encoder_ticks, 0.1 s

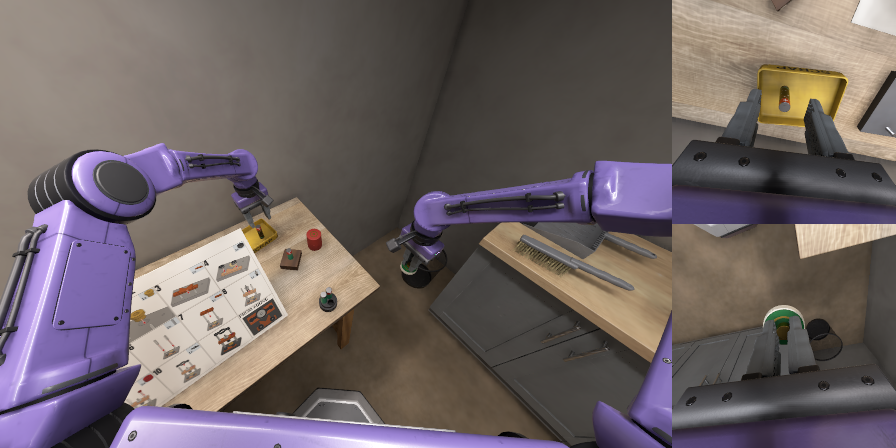R joints 135 25 29 108 -38 -57 113, 477 -182 141, 0 0 -100, 79 62 0, 15. L joints 119 17 16 65 -8 -67 71, 626 297 130, 1 0 -100, -70 71 -1, 50. Torso joints 821. Base. Camera 128 6 685, 66 4 -75, 6 -100 0
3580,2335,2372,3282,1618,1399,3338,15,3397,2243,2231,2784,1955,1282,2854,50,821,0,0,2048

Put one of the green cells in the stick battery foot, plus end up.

3580,2335,2372,3283,1617,1400,3338,0,3479,2206,2238,2941,1922,1350,2931,50,821,0,0,2048
